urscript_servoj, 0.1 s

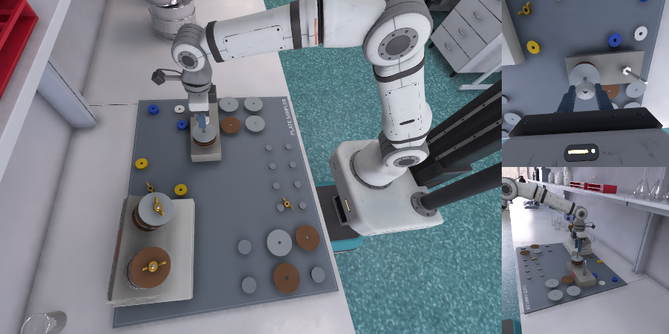R joints 13 33 79 0 69 -13, 650 -139 176, 0 -1 -100, -1 -100 1, 36. Torso joints 472. Base. Camera 618 296 710, -15 -44 -89, -99 13 10
servoj([0.2292, 0.5696, 1.3729, -0.0073, 1.1977, -0.2190])
rq_move(170)
set_torso([0.472])
set_base([0.000, 0.000, 0.0000])

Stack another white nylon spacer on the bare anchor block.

servoj([0.2290, 0.5733, 1.3784, -0.0076, 1.1887, -0.2189])
rq_move(195)
set_base([0.000, 0.000, 0.0001])
